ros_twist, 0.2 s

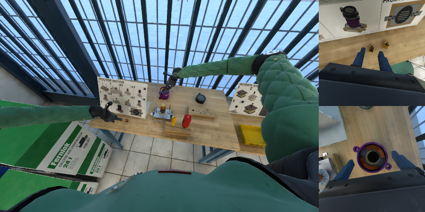R 858 -170 108, 16 41 -90, 92 -38 0, 110. L 626 261 64, 31 -31 -90, -70 -72 1, 38. Base. Head -8 52. Camera 139 -10 799, 60 -9 -79, -14 -99 0

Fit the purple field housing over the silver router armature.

right_twist: {linear: {x: 0.013, y: 0.028, z: -0.075}, angular: {x: 0.00, y: 0.00, z: 0.00}}
right_gripper: {position: 0.110}
left_twist: {linear: {x: 0.002, y: 0.001, z: -0.002}, angular: {x: 0.00, y: 0.00, z: 0.00}}
left_gripper: {position: 0.038}
cmd_vel: {linear: {x: 0.000, y: 0.000}, angular: {z: 0.00}}
head: {pan: 0.00, tilt: 0.00}
